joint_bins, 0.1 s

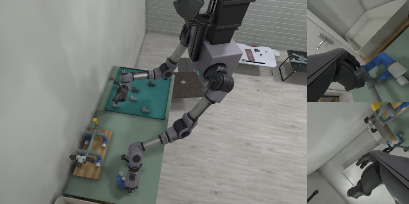R joints 20 -3 74 117 -70 68, 564 -6 404, -1 44 90, 51 77 -37, 73, tips 15 3 125, 24 91 125, 5 90 125, -11 40 66, -27 38 59. L joints 29 13 54 -26 -67 60, 580 492 143, -8 8 -99, -50 -86 -3, 29, tips 15 -23 125, 22 -67 126, 5 -67 126, -11 -40 66, -27 -38 59. Torso joints 586. Base. Camera 558 798 1428, -16 -55 -82, -97 23 3

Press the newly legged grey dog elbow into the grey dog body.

128 128 128 128 128 128 192 128 128 128 128 128 128 128 128 128 128 128 128 128 128 128 127 128 127 126 130 130 22 128 127 128 128 130 128 128 129 128 128 128 128 128 128 128 128 128 128 128
